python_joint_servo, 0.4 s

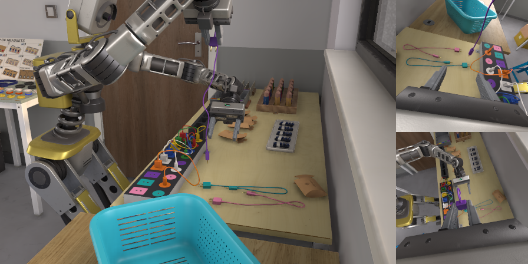R joints 107 34 -58 58 -63 108 -44, 499 -172 1203, 2 64 -77, 100 -4 0, 22. L joints 72 30 -78 81 -62 53 -57, 502 -22 883, -3 -81 -58, -100 3 0, 70. Torso joints 332. Base. Camera 699 -1176 1320, -22 91 -34, 97 23 0
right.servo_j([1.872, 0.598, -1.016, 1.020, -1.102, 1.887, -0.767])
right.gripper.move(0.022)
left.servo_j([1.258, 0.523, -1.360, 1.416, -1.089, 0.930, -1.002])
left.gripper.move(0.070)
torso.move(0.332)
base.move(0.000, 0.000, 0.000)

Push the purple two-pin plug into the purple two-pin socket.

right.servo_j([1.872, 0.599, -1.015, 1.025, -1.099, 1.886, -0.760])
right.gripper.move(0.000)
left.servo_j([1.258, 0.519, -1.360, 1.415, -1.091, 0.927, -0.999])
